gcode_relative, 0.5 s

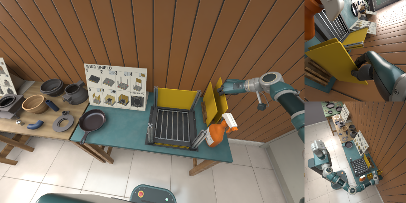R 661 -316 1018, 50 1 -87, -2 100 0, 0, tips 15 40 125, 23 54 125, 7 54 126, -10 41 58, -22 40 53. Base. Camera 129 7 1559, 60 10 -79, 17 -99 0

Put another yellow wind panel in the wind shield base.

G91 G1 X-0.3 Y1.1 Z119.4 A0.0 B0.0 C0.0 S0.4
M100 (index) -0.5 -1.2 0.2
M100 (ring) 0.1 2.5 -1.9
M100 (little) -0.3 0.9 -1.8
